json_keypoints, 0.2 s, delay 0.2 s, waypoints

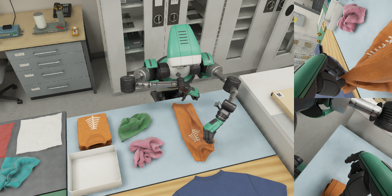R 346 35 880, -12 0 -99, -5 100 0, 71, tips 15 -12 123, 15 105 123, 6 43 78, -10 41 70, -21 38 64. L 737 14 937, 43 2 -90, -5 100 0, 0, tips 10 -49 120, 18 -58 125, 2 -58 126, -12 -51 121, -28 -53 109. Base. Camera 1444 -477 2077, -69 13 -71, 19 98 -1
{"right": {"points": [360.0, 35.4, 999.2, 347.9, -10.3, 879.9, 343.8, 80.7, 880.2], "thumb": [14.5, -12.0, 123.1], "index": [15.0, 105.2, 123.4], "middle": [5.9, 43.1, 77.6], "ring": [-10.2, 40.5, 69.6], "little": [-21.3, 38.3, 63.9]}, "left": {"points": [685.6, 11.1, 1045.7, 736.7, 23.8, 937.4, 737.8, 3.8, 937.4], "thumb": [9.7, -49.0, 120.1], "index": [18.0, -57.5, 125.3], "middle": [2.4, -58.0, 126.1], "ring": [-12.3, -50.8, 121.4], "little": [-27.9, -53.3, 109.0]}, "base": [0.0, 0.0, 0.000]}

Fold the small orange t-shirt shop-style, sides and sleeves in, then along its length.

{"right": {"points": [362.4, 37.3, 1000.2, 349.3, -8.1, 881.1, 345.2, 81.9, 881.3], "thumb": [14.6, -11.5, 123.9], "index": [14.9, 104.5, 124.2], "middle": [6.2, 43.0, 75.1], "ring": [-9.8, 39.8, 66.3], "little": [-20.7, 38.2, 61.5]}, "left": {"points": [685.9, 11.1, 1045.5, 737.1, 23.8, 937.3, 738.1, 3.8, 937.3], "thumb": [19.9, -74.8, 105.0], "index": [19.7, -37.3, 116.6], "middle": [4.4, -46.6, 120.2], "ring": [-12.3, -52.3, 121.4], "little": [-27.8, -54.7, 109.0]}}
